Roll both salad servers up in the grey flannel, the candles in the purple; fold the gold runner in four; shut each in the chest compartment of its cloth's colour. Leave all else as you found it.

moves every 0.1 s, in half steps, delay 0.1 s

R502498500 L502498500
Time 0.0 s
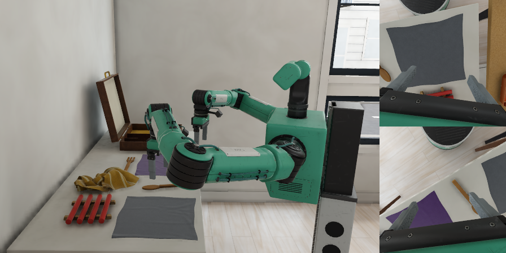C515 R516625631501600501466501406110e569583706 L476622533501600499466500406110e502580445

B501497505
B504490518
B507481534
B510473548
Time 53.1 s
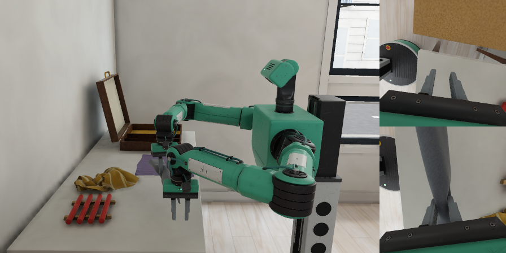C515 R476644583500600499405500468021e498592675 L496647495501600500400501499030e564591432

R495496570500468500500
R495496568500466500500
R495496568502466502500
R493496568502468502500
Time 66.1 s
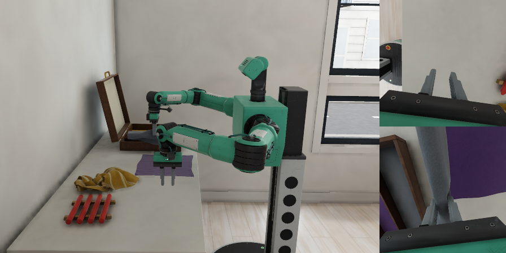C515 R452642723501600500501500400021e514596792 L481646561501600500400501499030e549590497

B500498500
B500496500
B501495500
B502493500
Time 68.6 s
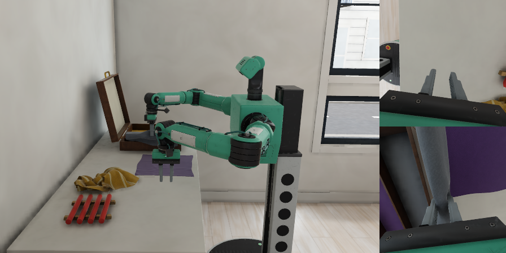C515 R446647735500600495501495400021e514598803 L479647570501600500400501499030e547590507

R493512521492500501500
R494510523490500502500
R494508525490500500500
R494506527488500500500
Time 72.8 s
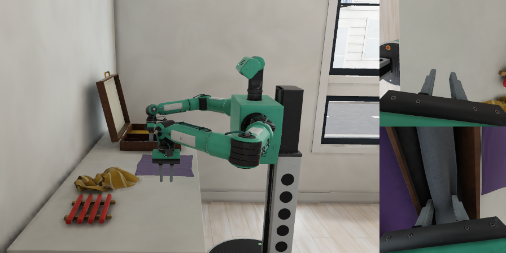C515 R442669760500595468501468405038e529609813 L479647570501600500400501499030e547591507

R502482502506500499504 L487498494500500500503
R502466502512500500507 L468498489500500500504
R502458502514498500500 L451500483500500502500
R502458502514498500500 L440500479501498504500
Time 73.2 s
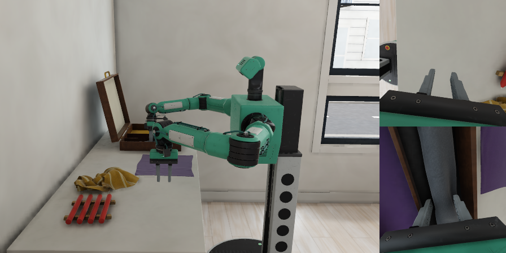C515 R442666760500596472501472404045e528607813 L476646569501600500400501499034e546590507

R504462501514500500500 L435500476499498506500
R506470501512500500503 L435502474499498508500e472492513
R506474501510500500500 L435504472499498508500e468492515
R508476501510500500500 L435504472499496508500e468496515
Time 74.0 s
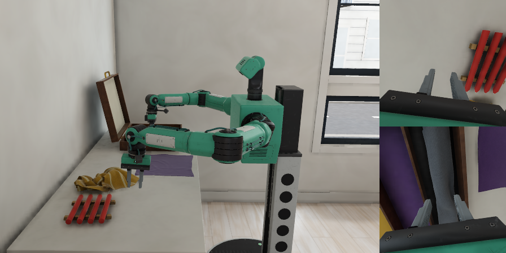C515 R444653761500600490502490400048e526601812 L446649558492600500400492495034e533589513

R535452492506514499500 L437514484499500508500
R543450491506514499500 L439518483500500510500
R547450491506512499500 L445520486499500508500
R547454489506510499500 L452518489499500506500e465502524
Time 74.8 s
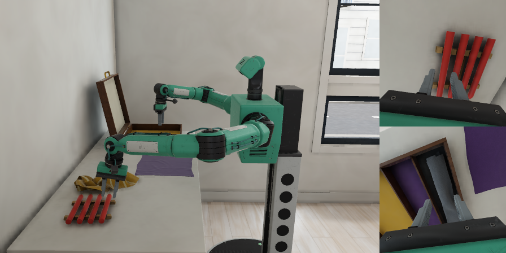C515 R459635757500600500485500401048e532596815 L423656552483599500402483495034e520591521

L502498500
hold
hold
hold
L499508506
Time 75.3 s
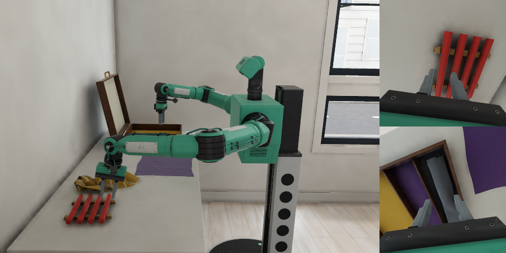C515 R459634757500600500484500401048e532596815 L422656552482598500402482495034e520591521

L496520513500498500497
L495530517
L493538517500498500500
R504498499 L494542511
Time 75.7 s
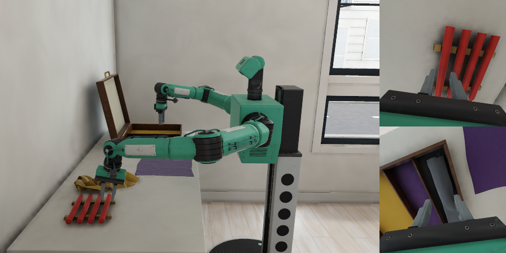C515 R459634757500600500484500401048e532596815 L421662555483598499402483494031e518593522

L494542503
L496532501
R502498500 L498522502
L500510500
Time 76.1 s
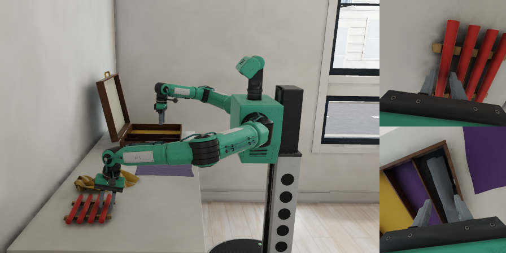C515 R459634757500600500484500401048e532596815 L419670556483599499402483493031e515597524

hold
hold
hold
L502498502500500500497
hold
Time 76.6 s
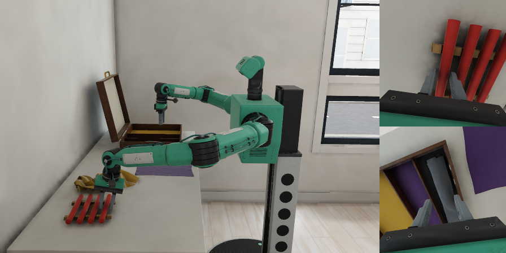C515 R459634757500600500484500401048e532596815 L419671555483598499402483493031e515598524

L502498500500500500497
hold
L502498500502500500497
hold
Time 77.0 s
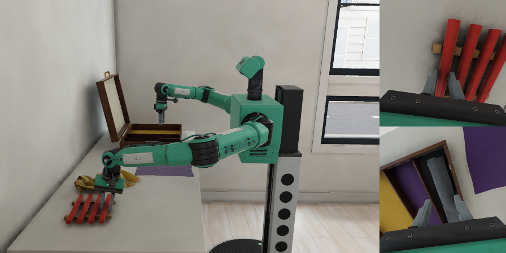C515 R459634757500600500484500401048e532596815 L419671556483599500402483493021e515598524

L502498500500500500497
hold
hold
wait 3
L504474501e498486502
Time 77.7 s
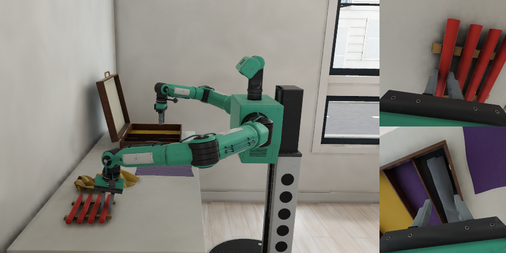C515 R459634757500600500484500401048e532596815 L419671556483599500402483493020e515598524

L507452503498498502500e500478500
L513438508e509474494
L525436516500500498500e509478494
L540440534e515476492
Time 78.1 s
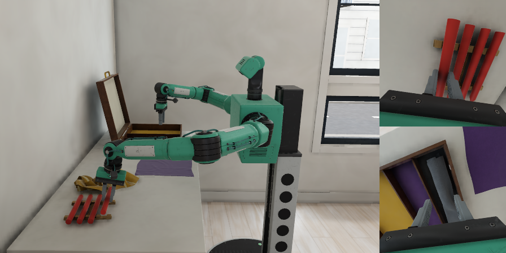C515 R459634757500600500484500401048e532595815 L421661557482598499402482493020e517593523

L553448552500502498500e515476492
L559458566499504496500
L560468572
L550482573501502496500
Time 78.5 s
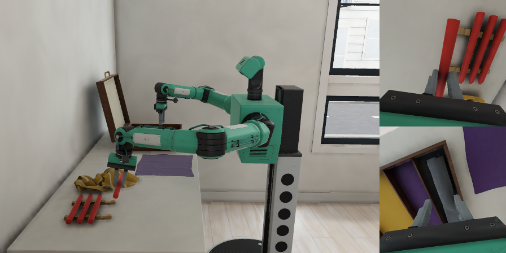C515 R459634757500600500484500401048e532596815 L432651569484599499401484494020e520588521

L540494573501502496500
L534500574501500494500e473490522
L530500576e472488525
L529498580501502496500e466490530
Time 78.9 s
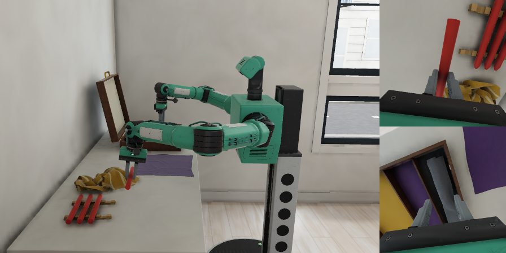C515 R459634757500600500484500401048e532596815 L441650585487599499401487495020e518586523

L529498582e463492534
L528500585499502496500e460494539
L524500585e456496543
L522500588501500496500e455496548
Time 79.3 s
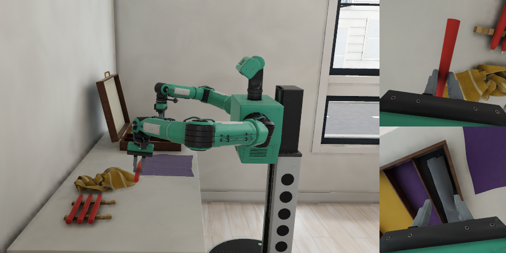C515 R459634757500600500484500401048e532596815 L446650603490599499401490496020e511584530

L522500588501500496500e456494552
L522502590501502496500e454494558
L522500590e455494562
L520500588499502496500e457500561
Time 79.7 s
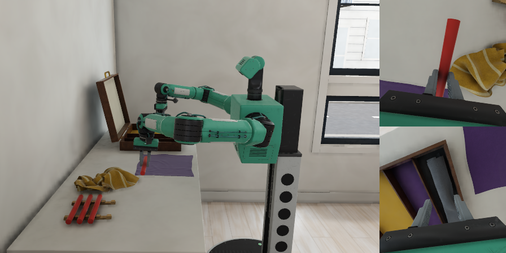C515 R459634757500600500484500401048e532596815 L451651623493600500400493497020e501583541

L520502588e458498567
L518504588501500496500e460500569
L520502586e464502568
L519502582502502498500e468504568
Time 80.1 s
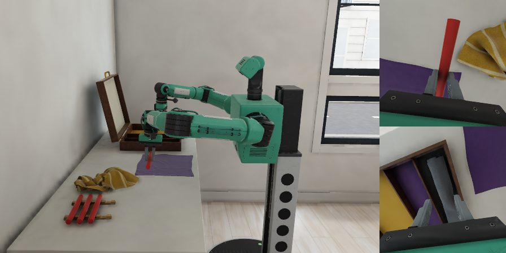C515 R459634758500600500484500401048e532596815 L455651643496600499400496497020e492582556

L517504580502502498500e471504571
L519506582
L519510584500500498500
L520520590
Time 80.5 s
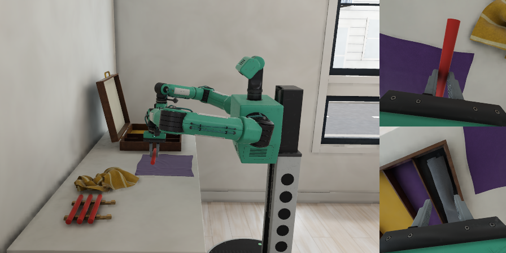C515 R459634758500600500484500401048e532596815 L458653662497600500400497498020e486582571

L518532590502500498500e479522584
L517542580502500498500e484526577
L512548565e488534565
L508550539e491534548
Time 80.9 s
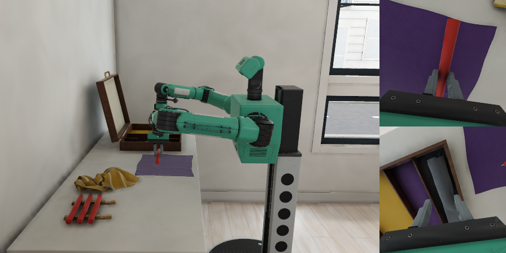C515 R459634758500600500484500401048e532596815 L462661681499600499400499498020e481586589

L504548514e495532521
L502542502502500500500e497526509
L502534500
L502518498
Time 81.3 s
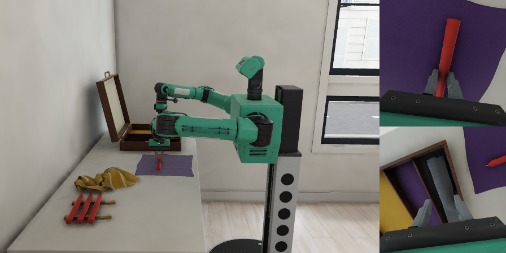C515 R459634757500600500484500401048e532596815 L462672685500600500400500498020e480593596

L502504498
hold
hold
L502502498500500500510
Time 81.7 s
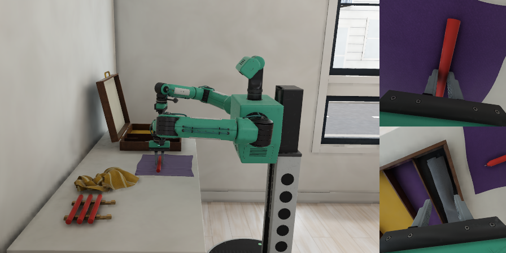C515 R459634758500600500484500401048e532596815 L462673685500600500400500498020e480594596

hold
hold
L502496498
hold
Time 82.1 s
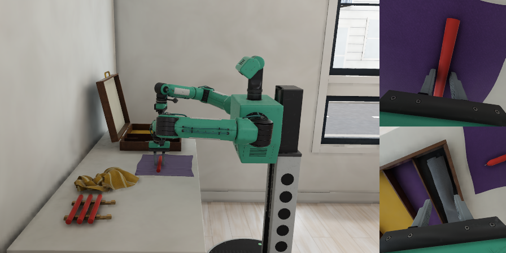C515 R459634758500600500484500401048e532596815 L462674685500600500400500498030e480594596

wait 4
L501498496
hold
hold
hold
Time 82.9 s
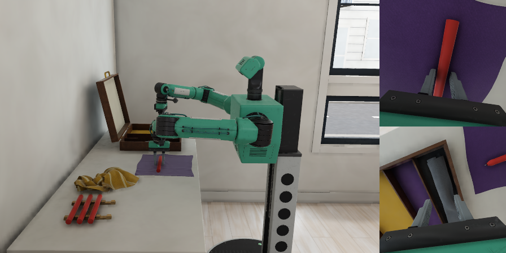C515 R459634758500600500484500401048e532596815 L462673684500600500400500498030e480594596

L504476497
L504452497
L501440492500500502500
L497438482
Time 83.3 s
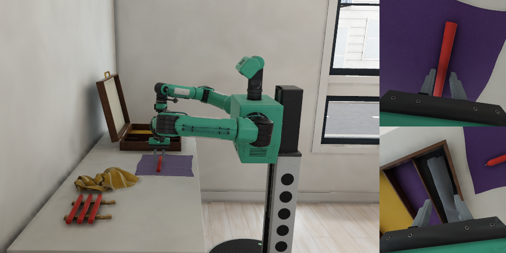C515 R459634758500600500484500401048e532596815 L462667684499600500400499498030e480592595

L489442459501500504500e508464462
L481448434501498504500e511466444
L474456415501498504500e515476429
L471464403499500504500e520482420
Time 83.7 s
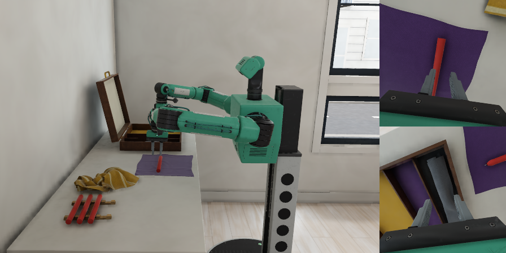C515 R459634758500600500484500401048e532596815 L459655674497600500400497497030e482584586

L470474401499500506500e522488422
L471484407e523496428
L472492411501498504500e524502433
L472496415501498506500e525504437
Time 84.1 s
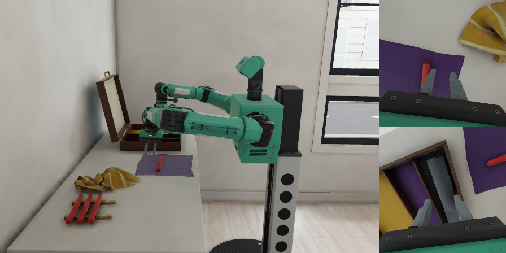C515 R459634757500600500484500401048e532596815 L452650653493600500400493497030e487581568

L474498415e527502439
L476500415499500504500
L476500413499498506500
L474498411499498506500
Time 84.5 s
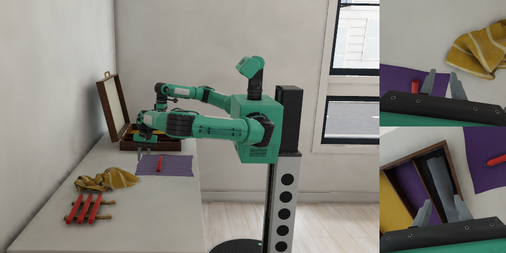C515 R459634758500600500484500401048e532596815 L446650634489599500401489496030e493581554

L474498411
L473500409499500504500e533504452
L473500409499498506500
L474498411501498506500
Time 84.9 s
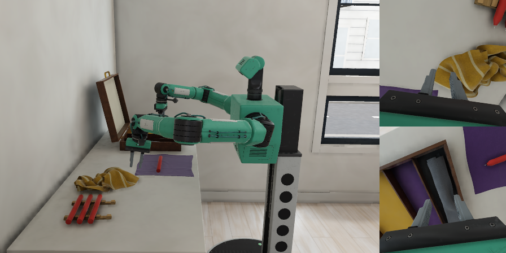C515 R459634757500600500484500401048e532596815 L439651614486599500401486495030e501583541

L474500413501500504500
L472502413499498504500
L470502416499498506500e526508472
L471500418e525502476
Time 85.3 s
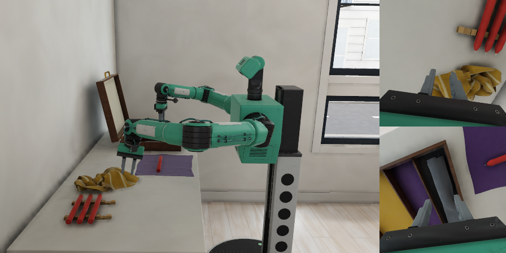C515 R459634757500600500484500401048e532596815 L433651596483598500402483494030e509586532

L471498418499500506500
L469500422499498506500
L468502424501498506500
L466504426501498506500
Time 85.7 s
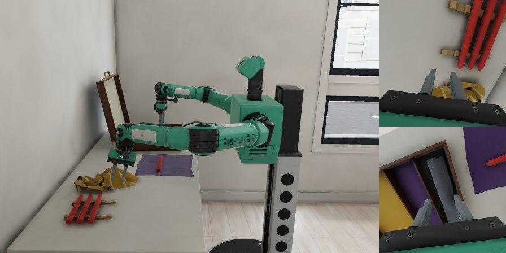C515 R459634757500600500484500401048e532596815 L426652578479598500402479493030e514587526

L462510427
L460520427499500504500e494510503
L459536434499500504500
L458548442499500504500
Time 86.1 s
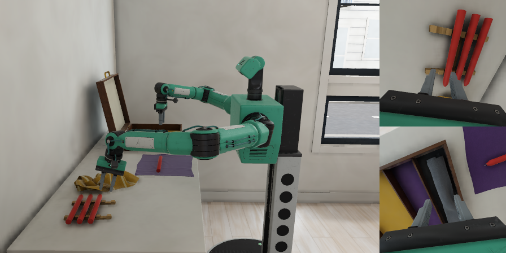C515 R459634757500600500484500401048e532596815 L417656562476597500403476493030e516590524

L466554465
L475552486
L486544498
L494536501
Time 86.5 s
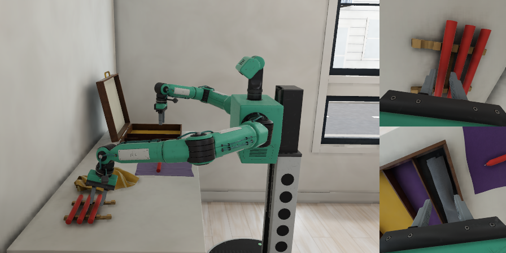C515 R459634757500600500484500401048e532596815 L410668555475597500403475493030e512596527

L498518500
L500504502500500502500
hold
hold
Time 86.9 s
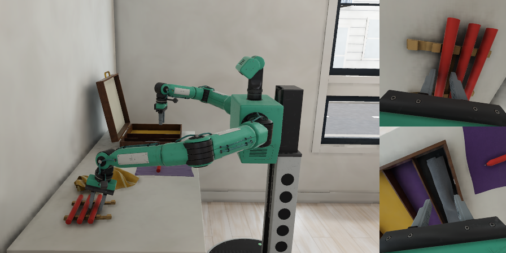C515 R459634757500600500484500401048e532596815 L409671555474597500404474493030e511599528

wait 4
L502498502
hold
hold
hold
L502498500500500500497
hold
L502498500500500500497
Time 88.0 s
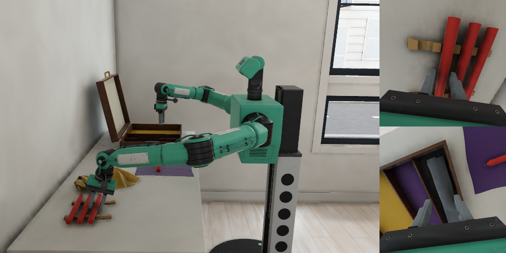C515 R459634757500600500484500401048e532596815 L409671555474597500404474493028e511599528

hold
L504498499500500500497
hold
L502498500500500502497
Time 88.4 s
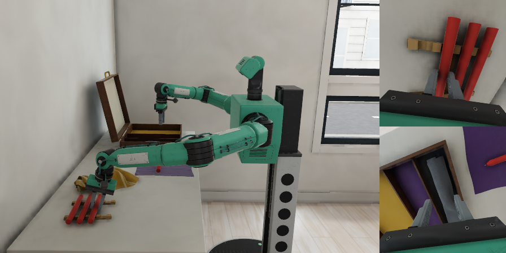C515 R459634757500600500484500401048e532596815 L409671555474597500404474493022e511599528

hold
L502498500500500500500
hold
hold
hold
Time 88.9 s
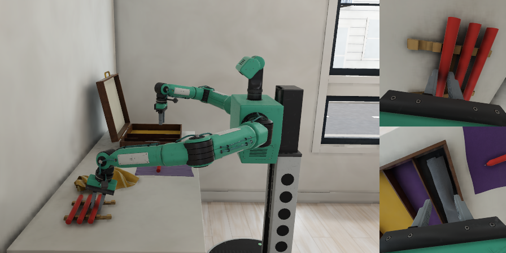C515 R459634757500600500484500401048e532596815 L409671555474597500404474493020e511599528

L504474501e498488502
L507450503e502474500
L516434510499500496500
L527434520499500492500
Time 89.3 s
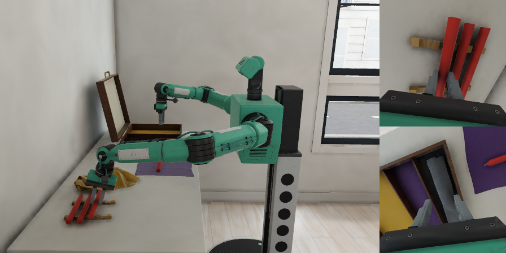C515 R459634757500600500484500401048e532596815 L410665556474597500404474493020e512596527

L541438540501500492500
L554446558500502490500
L562458571500502488500
L565470577500502488500e497476507
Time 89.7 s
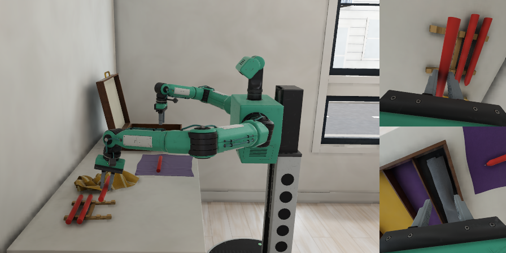C515 R459634757500600500484500401048e532596815 L419652566481598499402481494020e514590526

L559484576500502490500e493480509
L552496573e491490509
L550500575501502496500
L550500575501502494500
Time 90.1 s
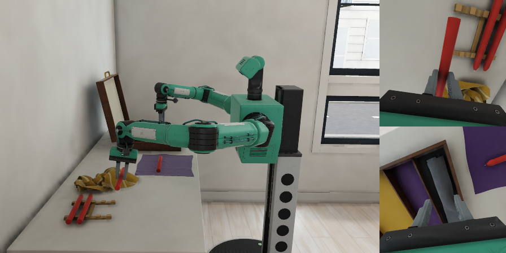C515 R459634757500600500484500401048e532596815 L432650582487599499401487495020e514586527

L549498577
L549500579499500496500e477490524
L549500581501502496500e474488528
L547500582501502496500
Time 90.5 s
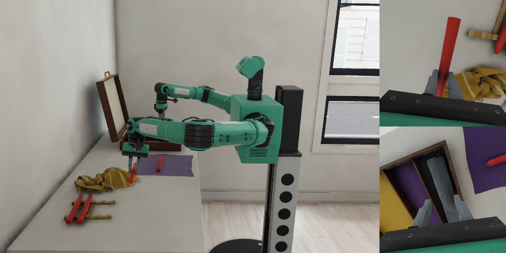C515 R459634757500600500484500401048e532596815 L442650600490599499401490496020e510584530

L547500582
L546500584501500496500
L544500584501502496500e463494546
L544502584499502496500e462488553
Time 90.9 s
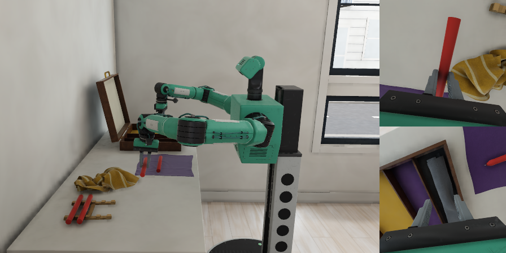C515 R459634757500600500484500401048e532596815 L452650618493600500400493496020e504583537

L542500585499500496500e462492555
L540502585501500496500e462498557
L537502583501502496500e463498561
L535502583e464496566
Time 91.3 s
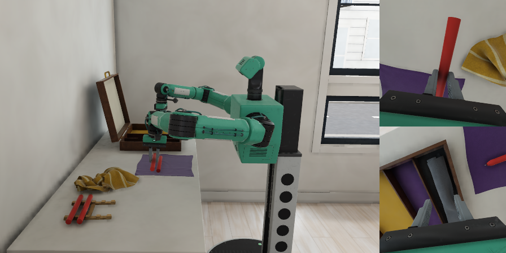C515 R459634758500600500484500401048e532596815 L461651637495600499400495497020e496581549

L533502582502502498500
L531502580501502496500
L527504581
L523508583502500498500e472504579
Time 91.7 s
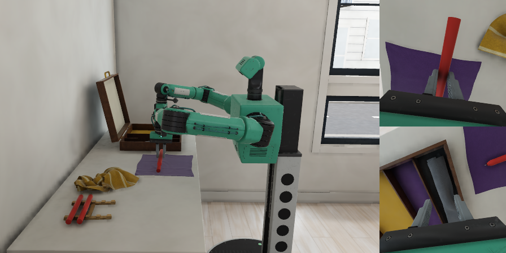C515 R459634758500600500484500401048e532596815 L467652656498600499400498498020e488580564

L522518590502500498500e473508587
L519530594e474520593
L518542588e478530591
L516550572500500498500e484534577
